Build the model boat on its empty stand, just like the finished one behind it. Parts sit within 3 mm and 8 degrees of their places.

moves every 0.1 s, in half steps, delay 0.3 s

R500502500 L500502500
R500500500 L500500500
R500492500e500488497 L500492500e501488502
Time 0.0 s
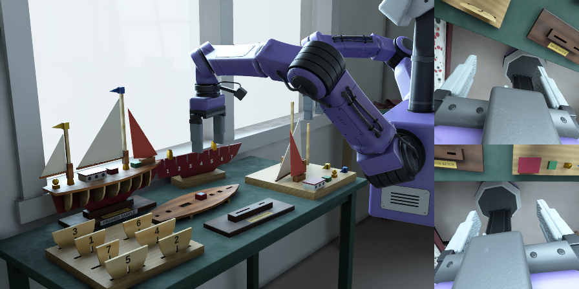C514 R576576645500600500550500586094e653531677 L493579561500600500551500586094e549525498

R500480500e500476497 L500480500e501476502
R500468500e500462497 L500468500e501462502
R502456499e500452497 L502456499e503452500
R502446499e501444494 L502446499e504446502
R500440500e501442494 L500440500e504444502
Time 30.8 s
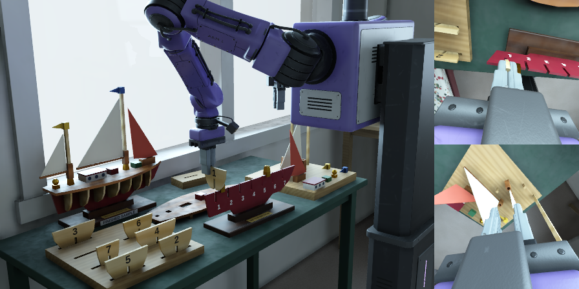C514 R556582718500600500477500597024e634512691 L492605591500600499572501569005e474494533

L497504503
L496508504
L496514504
L497520503
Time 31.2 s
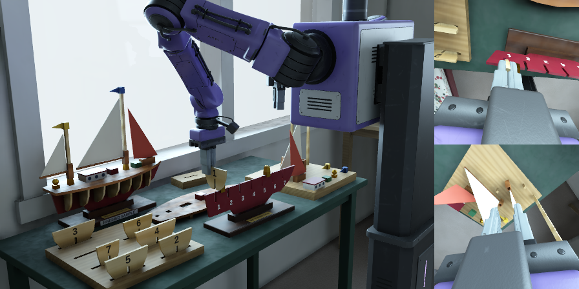C514 R556582717500600500477500597024e634512691 L492606591500600500572500569005e474494533

L499530501
L500538500
L501542499
L501540499e494520511
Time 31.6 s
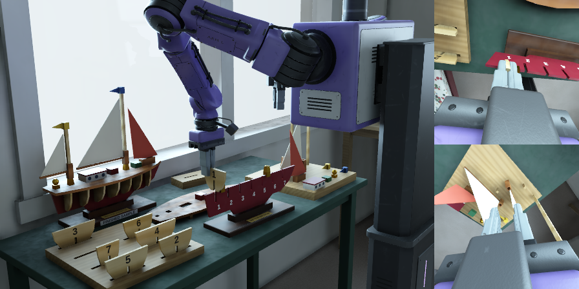C514 R556582717500600500477500597024e634512691 L491607592500600500572500569005e474495534

L500532500
L500524500
hold
hold
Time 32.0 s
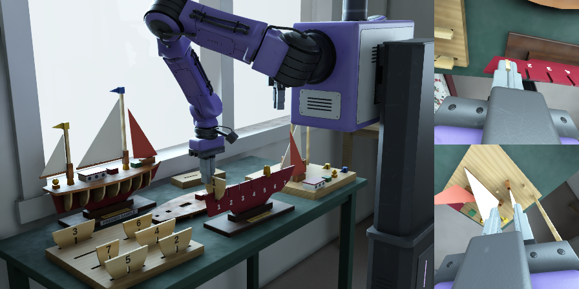C514 R556582717500600500477500597024e634512691 L491613592500600500572500569005e473498538

hold
L500500500
L500496500500498500500
hold
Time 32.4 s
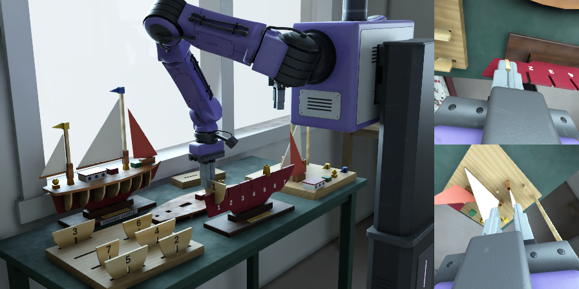C514 R556582717500600500477500597024e634512691 L491616592500600499572500569005e473500539

L499500499
L501508499
L500512500
L500510500
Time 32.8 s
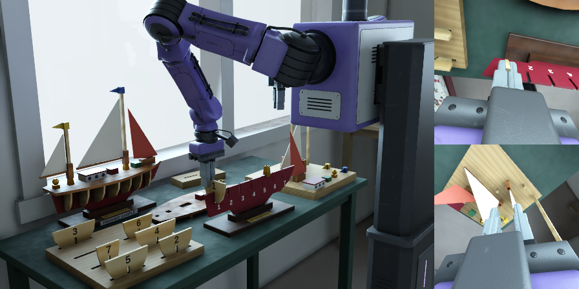C514 R556582717500600500477500597024e634512691 L491615592500600500572500570005e473500538

hold
hold
hold
hold
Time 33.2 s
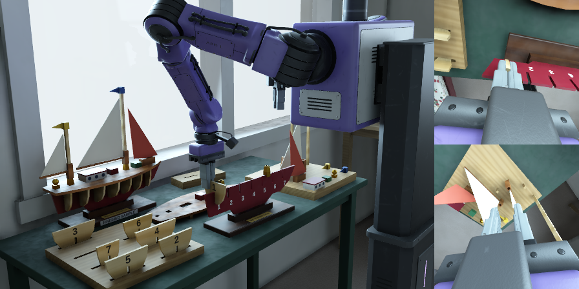C514 R556582717500600500477500597024e634512691 L491616592500600499572500570005e473500539

hold
hold
L501502499
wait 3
L500520500
L500538500
L500546500e494526514
L500540500
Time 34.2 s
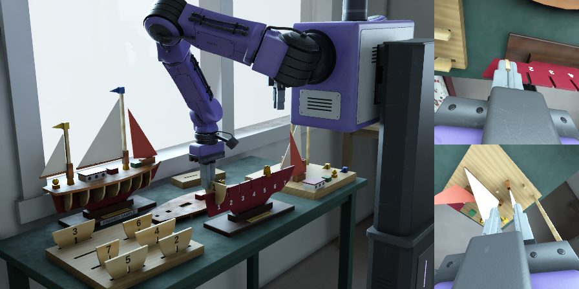C514 R556582717500600500477500597024e634512691 L491616592500600500572500570005e473500539

L500526500
hold
hold
hold
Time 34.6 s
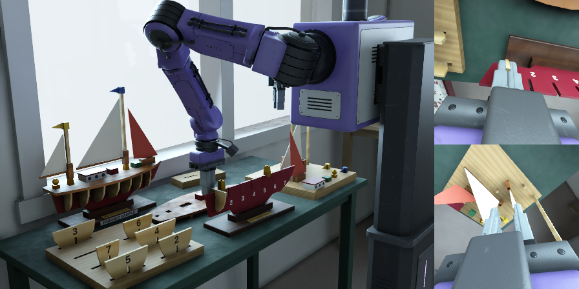C514 R556582717500600500477500597024e634512691 L491622592500600499572500570005e472504541

L500502500500500500511
hold
hold
hold
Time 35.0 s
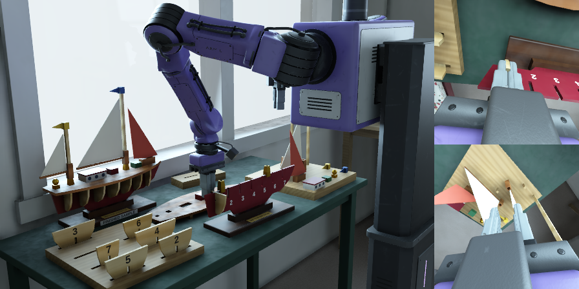C514 R556582717500600500477500597024e634512691 L491624592500600499572500570005e472505542

hold
hold
hold
hold
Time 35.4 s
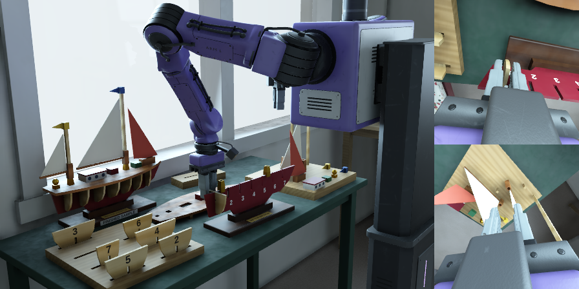C514 R556582717500600500477500597024e634512691 L491624592500600499572500570016e472505542

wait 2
L501482499
L501458499
L500432500e508448460
L500418500500502500514e511446452
L499410499500518500500e512448445
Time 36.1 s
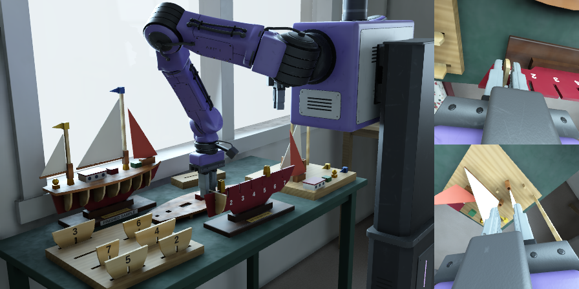C514 R556582717500600500477500597024e634512691 L491622592500600499572500570016e472505542

L496408496500538500500e512454436
L479418479500554500500e509468416
L460430461500562500500e507486395
L440448438500568500500e509508377
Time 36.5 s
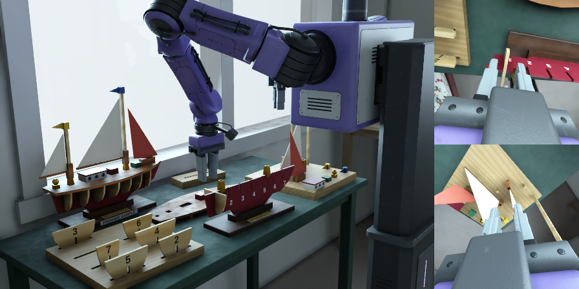C514 R556582717500600500477500597024e634512691 L491610592500600500573500568030e474497535

L429466424499572501500e511526368
L430494412497576500500e513548370
L437520407497576500500
L454550407497576500500
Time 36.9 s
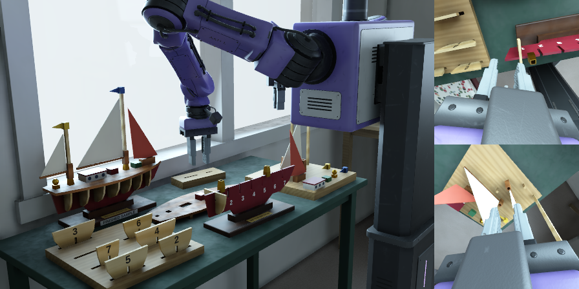C514 R556582717500600500477500597024e634512691 L484596585500600501593500536030e475494519

L472574411499576501500
L491592418499576501500
L501602425500576500500
L508604429500576500500e522566452
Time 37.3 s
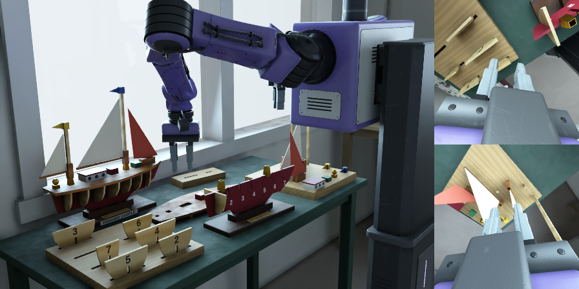C514 R556582717500600500477500597024e634512691 L475597572500600500600500498030e477503498

L508600435499572501500
L508586449499560501500
L507568465499544501500
L504542482500526500500
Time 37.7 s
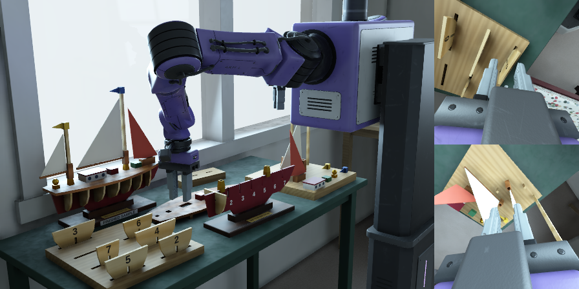C514 R556582717500600500477500597024e634512691 L474615557501600500587500450030e480514488

hold
hold
hold
hold
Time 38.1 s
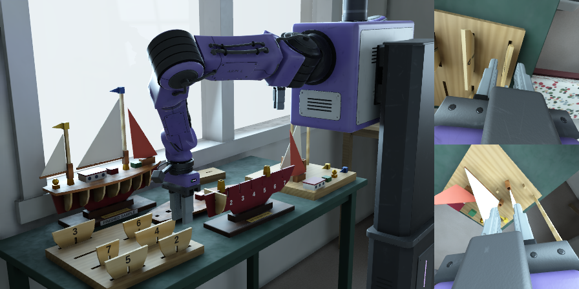C514 R556582717500600500477500597024e634512691 L476625551500600500572500430030e481519487

hold
hold
L500504503
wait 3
L503516500
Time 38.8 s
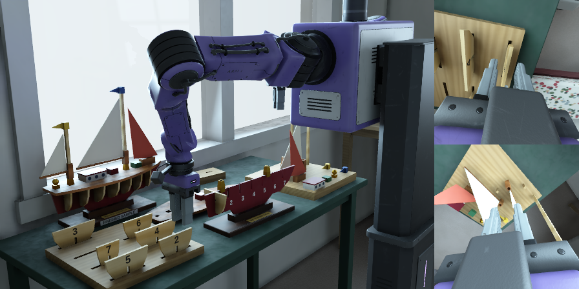C514 R556582717500600500477500597024e634512691 L476625551500600500571500430030e481519486

L506530500
L507548499
L506556500
L503554500
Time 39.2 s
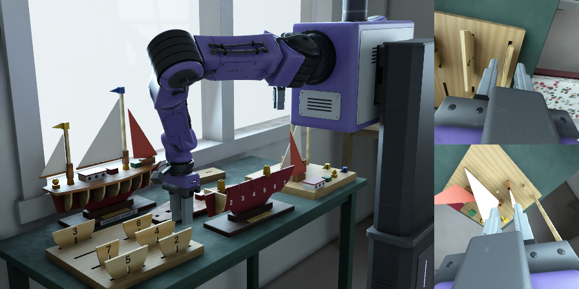C514 R556582717500600500477500597024e634512691 L476626552500600500571500430030e481519487

L503542500
L500526500
hold
L500506500
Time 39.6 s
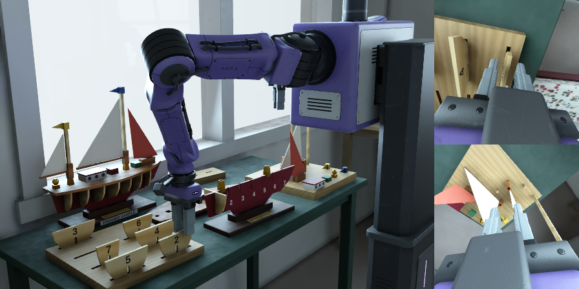C514 R556582717500600500477500597024e634512691 L476633551500600500571500430030e476518495

L501504501500500500470
hold
L500502500
hold
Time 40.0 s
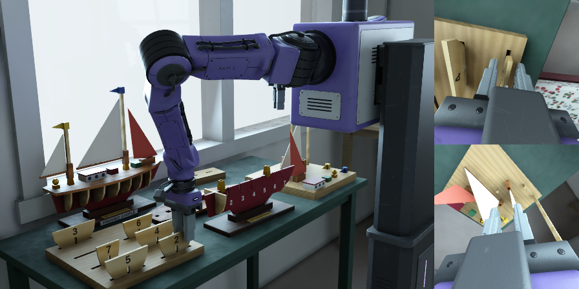C514 R556582717500600500477500597024e634512691 L476637551500600500571500430030e475519497

hold
hold
hold
hold
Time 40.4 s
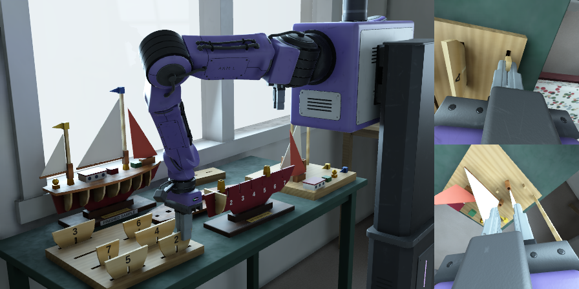C514 R556582717500600500477500597024e634512691 L477637551500600500571500430005e475519497

L500492500
L500482500
L501468501e521498459
L500460503e524496456
L500448506500488500500e531500446
L497440511500472500500
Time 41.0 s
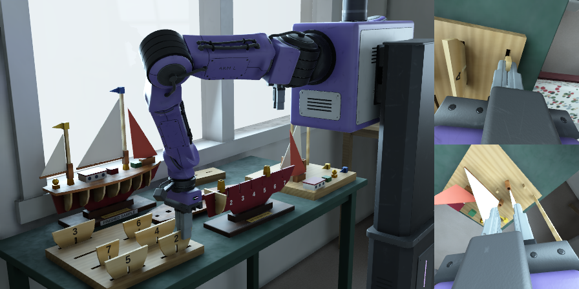C514 R556582717500600500477500597024e634512691 L477636551500600500571500430005e476519496

L496428533500452500500
L492416554500440500500
L491410572500430500500
L492408582500426500500
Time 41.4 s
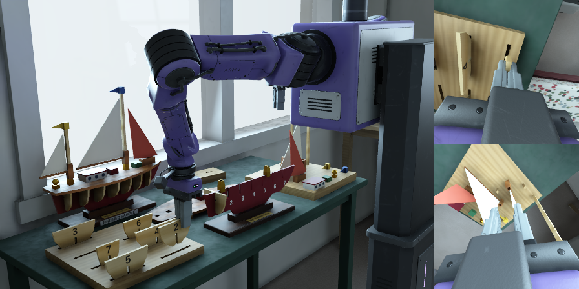C514 R556582717500600500477500597024e634512691 L476627552500600500575500434005e480519488

L504414588500424500500e477430572
L518420593500424500500e480426584
L538434599500424500500e481428599
L553448600501422499500e488432609
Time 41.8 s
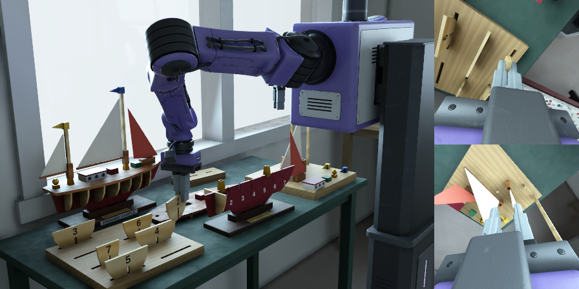C514 R556582717500600500477500597024e634512691 L475614560500600500592500462005e478512492

L570466600501422499500e494436617
L582478597501422499500e504442624
L587492594501424499500e511450629
L586502587501428499500e520462629
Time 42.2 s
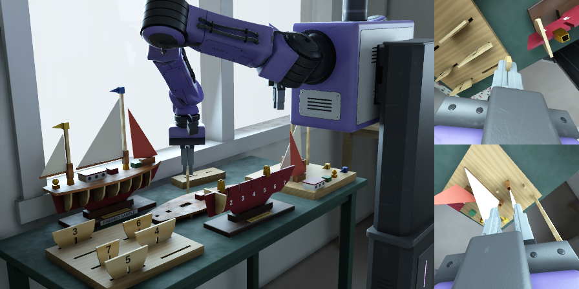C514 R556582717500600500477500597024e634512691 L480600578499600500599501511005e475500509

L571520570501438499500e518476607
L551534550501452499500e515492585
L527548527501472499500e506510559
L510552513e499516535
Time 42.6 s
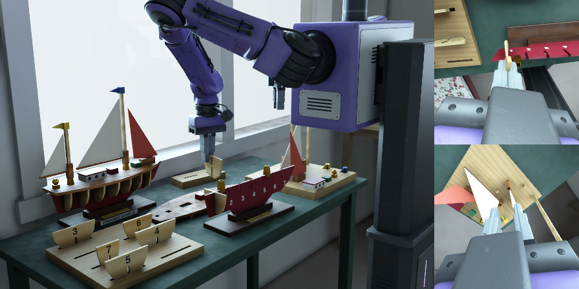C514 R556582717500600500477500597024e634512691 L492597592499600499588501548005e476491531

L501540501e497516517
Le499508504
L500508500
hold
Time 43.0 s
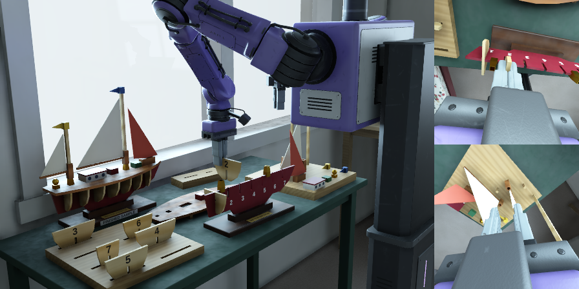C514 R556582717500600500477500597024e634512691 L500603601500600499572500569005e478492544

hold
hold
L499506499
L499508499
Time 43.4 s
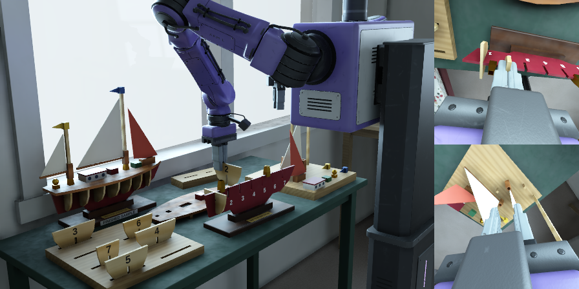C514 R556582717500600500477500597024e634512691 L500605601500600500572500570005e477493545

L500514500
L500520500
L500530500
L500538500
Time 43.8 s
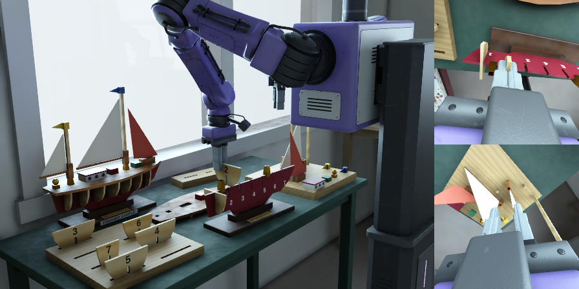C514 R556582717500600500477500597024e634512691 L500606601500600500572500569005e477493545

L500542500
L500540500e496520513
L500532500e496518507
L501524499
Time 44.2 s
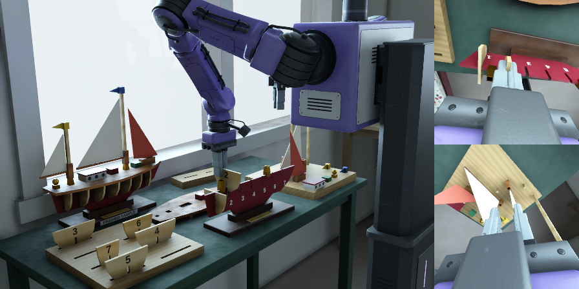C514 R556582717500600500477500597024e634512691 L500611601500600500572500569005e477495548

hold
L500508500
hold
hold
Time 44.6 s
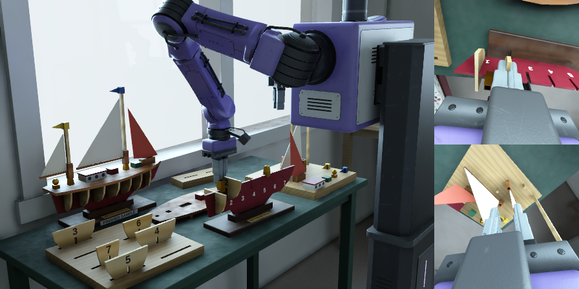C514 R556582717500600500477500597024e634512691 L500616601500600500572500569005e476499550

hold
hold
hold
L500500497
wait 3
L501520499
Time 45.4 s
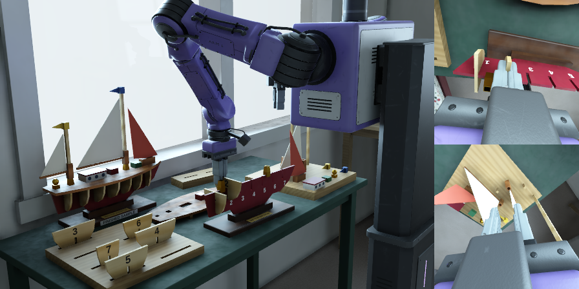C514 R556582717500600500477500597024e634512691 L500616601500600500572500569005e476500550

L500538497
L500546497
L499542499
L500526500
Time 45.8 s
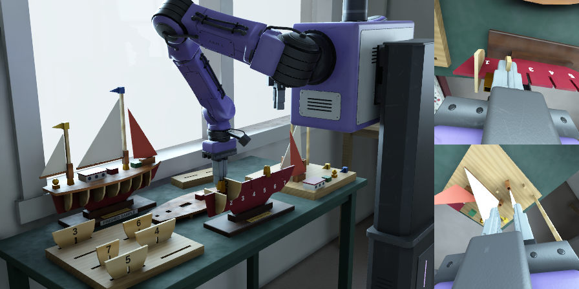C514 R556582717500600500477500597024e634512691 L500617600500600500572500569005e476500550

hold
hold
hold
L500502500500500500511
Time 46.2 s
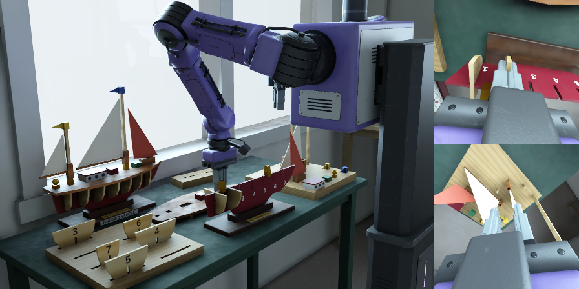C514 R556582717500600500477500597024e634512691 L500623600500600500572500570005e476504554

hold
hold
hold
hold
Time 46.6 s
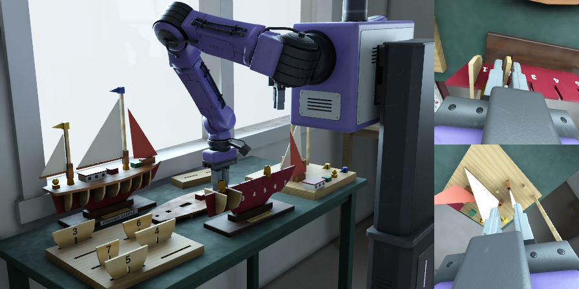C514 R556582717500600500477500597024e634512691 L500623600500600500572500570016e476504554

hold
L500482500e497484483
L499458499e500470475
L500432500e502450463
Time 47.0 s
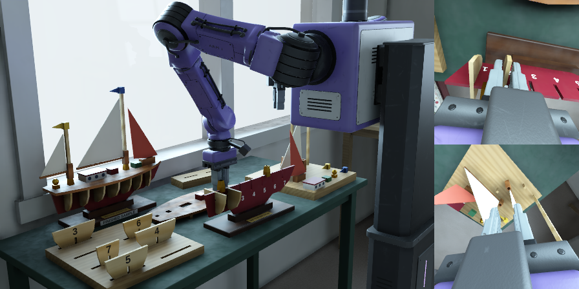C514 R556582717500600500477500597024e634512691 L500623600500600500572500570016e476504554

L497420497500500500514e505442455
L484422493e504448445
L463432486e499460435
L432444475e494474418
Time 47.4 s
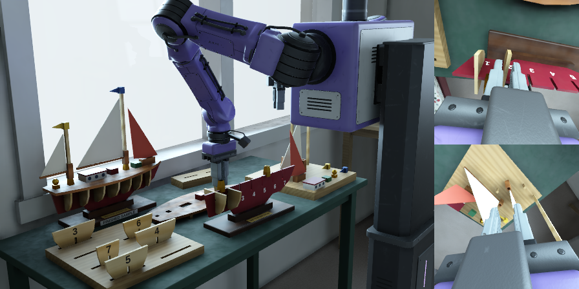C514 R556582717500600500477500597024e634512691 L500618600500600500572500570016e476500551

L405452466500506500500e489488403
L386472459500526500500e485510398
L375494453500548500500e482534401
L372516450499566501500e482548415
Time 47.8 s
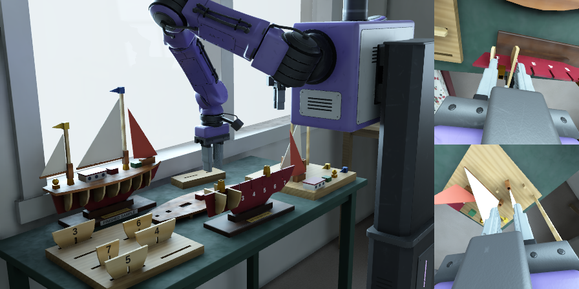C514 R556582717500600500477500597024e634512691 L493604598500600500572500569030e476493541

L371528452499574501500e485554429
L371536452499576501500e490552442
L372540453499576501500e491552455
L374544452499576501500e493550468
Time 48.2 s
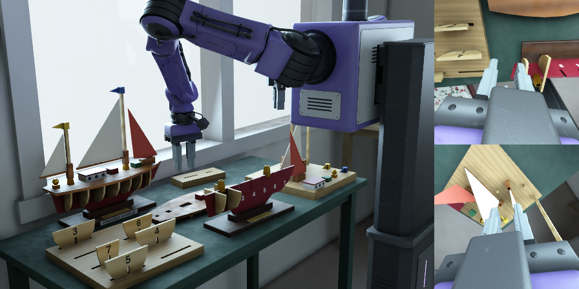C514 R556582717500600500477500597024e634512691 L472602590500600500588500548030e473498524

L375546453500576503500e493550479
L375548453501576501500e494548486
L375548453501578501500e493550499
L375550453500578500500e493552510
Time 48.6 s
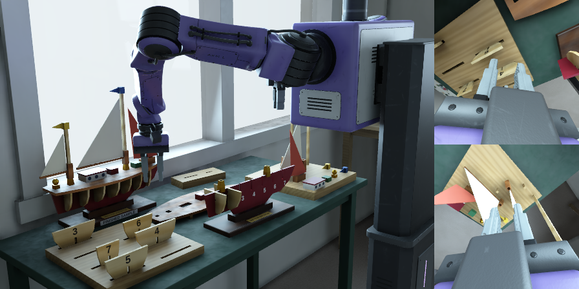C514 R556582717500600500477500597024e634512691 L451609582501600500600499505030e471507516

L374550455500578503500e492554523
Re500498500 L375550456500576503500e493560533
L381548459500570503500
L398542464501550501500
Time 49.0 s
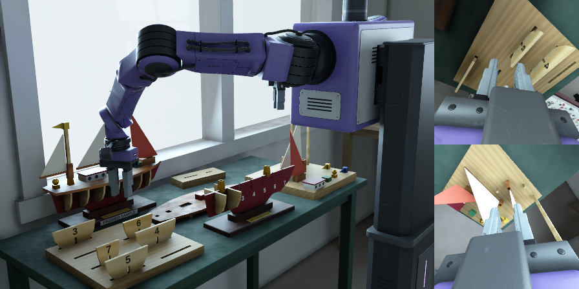C514 R556582717500600500477500597024e634512691 L430616574501600500592499462030e470516515

L422534474
L452522486
L477512497500502503500
hold
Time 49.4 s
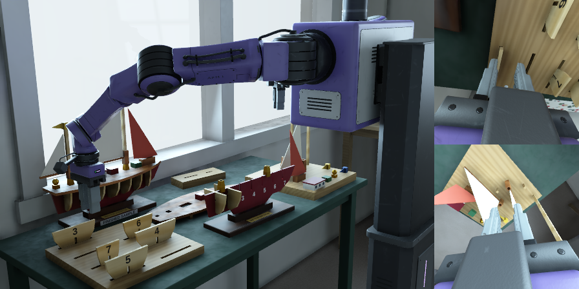C514 R556582717500600500477500597024e634512691 L411624567501600500573499431030e469527522

hold
hold
hold
hold
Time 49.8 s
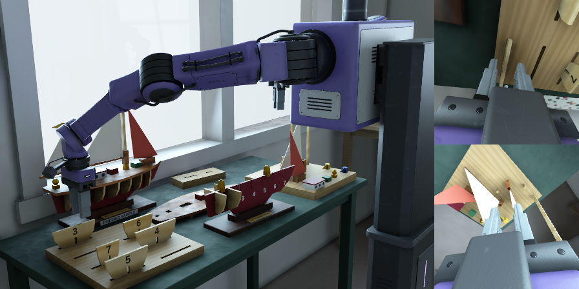C514 R556582717500600500477500597024e634512691 L407625565500600500571500430030e469531526

L500516500
L501530499
L501548499
L500558500
L500556500
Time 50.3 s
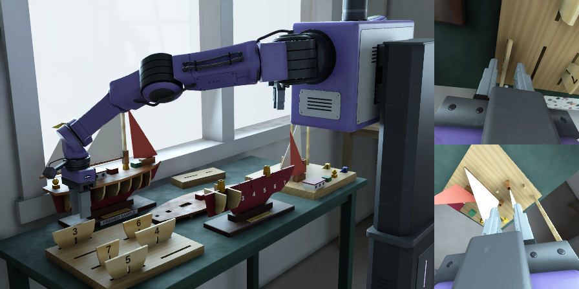C514 R556582717500600500477500597024e634512691 L407626566500600500571500430030e469531526

L500544500
L499526501
L499512501
hold
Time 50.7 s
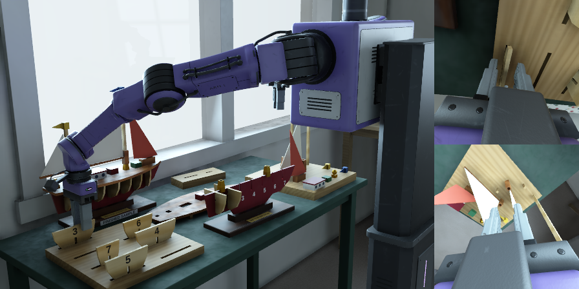C514 R556582717500600500477500597024e634512691 L407634565500600500571500430030e470537530

L499502499500502500470
hold
hold
hold
hold
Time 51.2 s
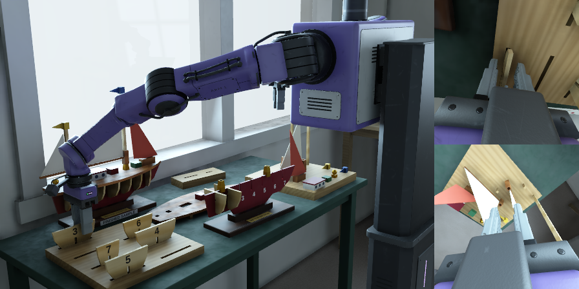C514 R556582717500600500477500597024e634512691 L407637566500600500571500430030e471540532

hold
hold
hold
L500492500
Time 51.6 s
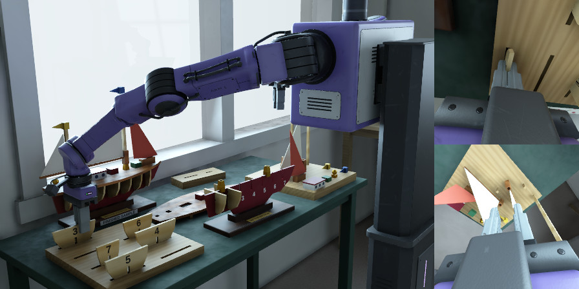C514 R556582717500600500477500597024e634512691 L407637565500600500571500429005e471540532

L500480500
L499466501
L500458500
L503450503
L513442504500498500500e493450456
